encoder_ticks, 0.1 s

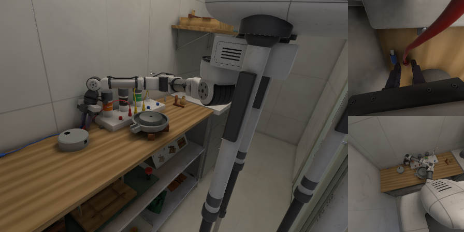R joints 32 77 -90 79 85 -73 126, 848 147 835, 9 27 -96, -98 -15 -14, 25. Torso joints 668. Base. Camera 29 607 1325, 47 -77 -43, -82 -56 10
2408,2930,1027,2943,3012,1221,3486,25,668,0,0,2048

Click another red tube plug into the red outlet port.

2407,2919,1023,2938,3003,1229,3483,25,668,0,0,2048
